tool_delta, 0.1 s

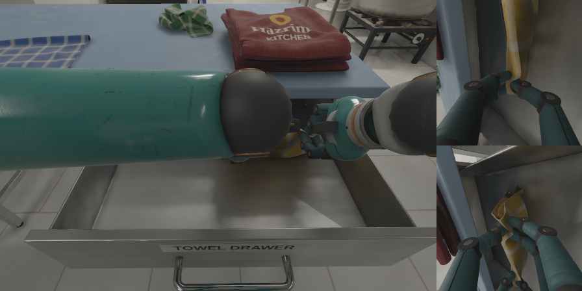R 178 283 305, -5 73 68, -2 68 -74, 0, tips 0 -9 145, 12 5 145, -12 4 145. L 32 286 304, 3 74 67, 2 67 -74, 0, tips 0 9 145, 12 -4 147, -12 -6 145. Base. Head 0 46. Camera 1047, 0 72 70, 100 0 0

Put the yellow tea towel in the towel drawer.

R500514499499500500500t500523486i500485492m500484492 L500514499499500500500t500476486i500519490m500516492 B500500500 E500499
